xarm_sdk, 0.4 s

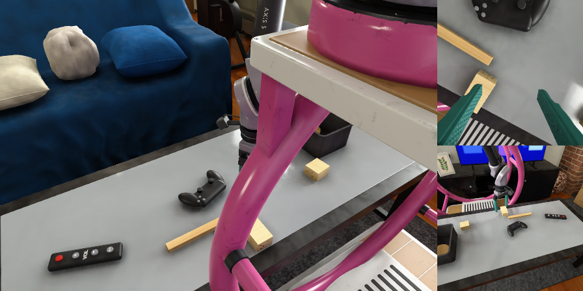R 152 -389 124, -1 0 -100, -89 -46 1, 80. Camera 495 37 662, -39 -68 -62, -86 51 -1
arm.set_servo_cartesian([152.1, -388.5, 123.6, 179.7, 0.2, -62.7])
arm.set_gripper_position(850)

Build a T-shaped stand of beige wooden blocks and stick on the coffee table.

arm.set_servo_cartesian([181.8, -330.0, 94.8, 179.7, 0.1, -80.5])
